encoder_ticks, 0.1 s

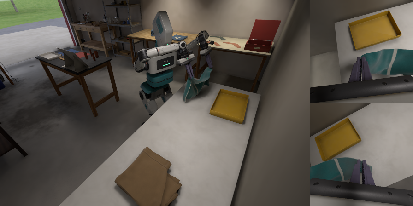R joints 128 15 -95 91 -76 81 -90, 489 13 278, 42 13 -90, -19 -96 -22, 7. L joints 151 54 -118 115 -77 90 70, 447 290 277, 43 16 -89, 29 -96 -4, 4. Torso joints 263. Base. Camera 1270 -822 872, -68 41 -61, 55 84 -5
3503,2224,970,3084,1184,2975,1026,7,3763,2662,702,3362,1170,3076,2841,4,263,0,0,2048

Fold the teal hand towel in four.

3503,2236,983,3079,1165,2968,925,0,3766,2675,741,3373,1163,3112,2861,0,261,0,0,2048
